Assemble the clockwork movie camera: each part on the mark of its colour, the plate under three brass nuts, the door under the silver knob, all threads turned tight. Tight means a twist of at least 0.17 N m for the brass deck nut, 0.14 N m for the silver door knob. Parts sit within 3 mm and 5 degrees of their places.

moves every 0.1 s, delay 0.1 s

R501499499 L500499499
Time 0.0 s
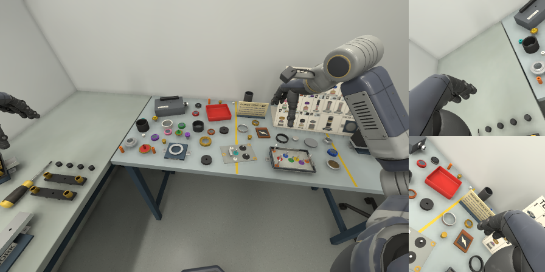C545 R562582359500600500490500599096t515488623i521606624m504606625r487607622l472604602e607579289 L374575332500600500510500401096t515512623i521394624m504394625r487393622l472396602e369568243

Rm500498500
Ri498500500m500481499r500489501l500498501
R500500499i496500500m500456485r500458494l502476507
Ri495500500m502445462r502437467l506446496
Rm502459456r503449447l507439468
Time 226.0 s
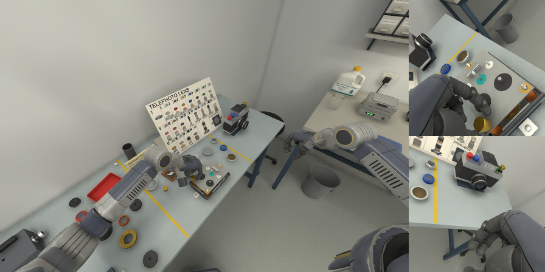C545 R584627352500600500473500596021t514529624i523564625m507565625r490540566l479539560e619583254 L486657344500600500419500442006t502468625i529440626m507456571r490459565l478460557e415621272

Lt514505500i488496500
Lt508499499i493502499
Lt503493499i498507499
Lt501489498i501511498
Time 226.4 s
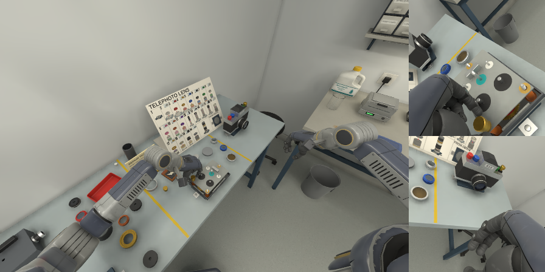C545 R584627352500600500473500596021t514529624i523564625m507565625r490540566l479539560e619583254 L486657344500600500418500442012t516472625i516436625m507456571r490459565l478460557e415621272

Lt498490498i501510498
hold
Lt497491498i502509498
Lt497490498i504509497
Lt496489498i505510497
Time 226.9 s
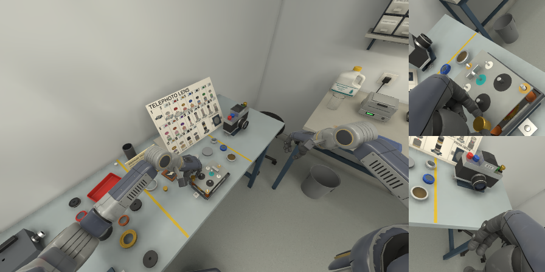C545 R584627352500600500473500596021t514529624i523564625m507565625r490540566l479539560e619583254 L486657344500600500418500442008t515470625i516439626m507456571r490459565l478460557e415621272

Lt495488498i504510497
Lt496488498i504510497
Lt497487498i503511497
Lt498487498i501511498
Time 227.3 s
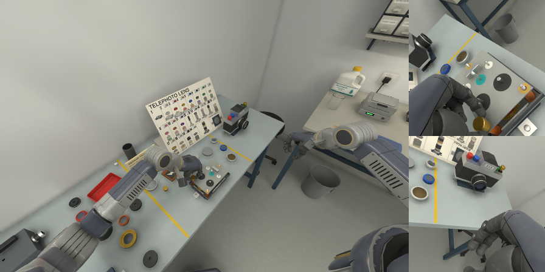C545 R584627352500600500473500596021t514529624i523564625m507565625r490540566l479539560e619584254 L486657344500600500419499442005t508468625i524442625m507456571r490459565l478460557e415621272

Lt495496499i502502500
Lt495499499i504498500
Lt495500500i504497500
Lt499503500i502495500
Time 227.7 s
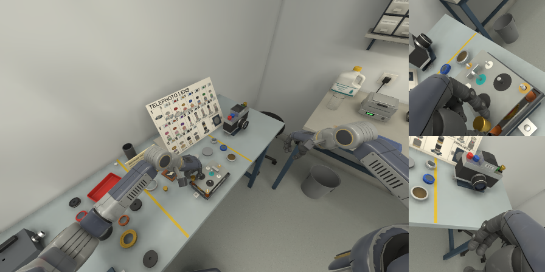C545 R584627352500600500473500596021t514529624i523564625m507565625r490540566l479539560e619584254 L486657344500600500419500442002t502466625i528443625m507456571r490459565l478460557e415621272

Lt505506500i495493500
Lt512507500i488493500
Lt514506500i486495500
Lt511501500i491500500
